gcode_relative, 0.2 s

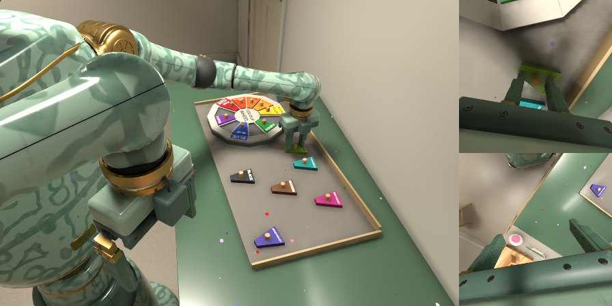R 411 -28 378, 0 0 -100, 0 100 0, 110. L 366 620 36, -1 1 -100, 62 79 0, 34. Base. Camera 616 -193 749, -39 63 -67, 86 51 -1

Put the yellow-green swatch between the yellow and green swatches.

T2 G91 G1 X-0.3 Y0.4 Z-0.9
